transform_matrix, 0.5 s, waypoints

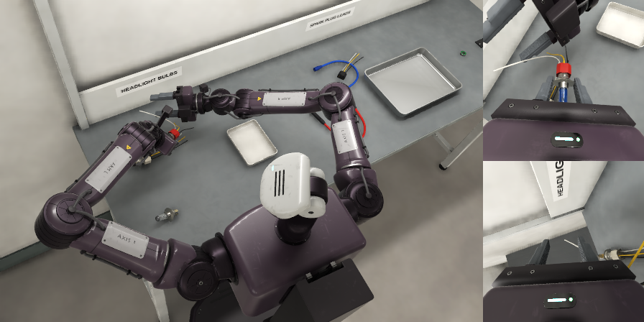R 657 116 1004, 42 89 -19, -26 -8 -96, 56. L 547 120 974, 39 -44 -81, -86 -48 -15, 41. Base. Camera -194 342 2110, 43 -30 -85, -43 -90 10
right matrix: 0.870 -0.262 0.419 0.657 -0.453 -0.085 0.888 0.116 -0.197 -0.961 -0.192 1.004; gripper: 0.056
left matrix: 0.325 -0.862 0.390 0.547 -0.754 -0.485 -0.443 0.120 0.571 -0.151 -0.807 0.974; gripper: 0.041
base: 0.000 0.000 0.000

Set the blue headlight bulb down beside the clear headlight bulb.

right matrix: 0.870 -0.262 0.418 0.657 -0.453 -0.085 0.888 0.117 -0.197 -0.961 -0.193 1.004
left matrix: 0.378 -0.866 0.327 0.511 -0.693 -0.499 -0.520 0.112 0.614 -0.029 -0.789 0.915; gripper: 0.027
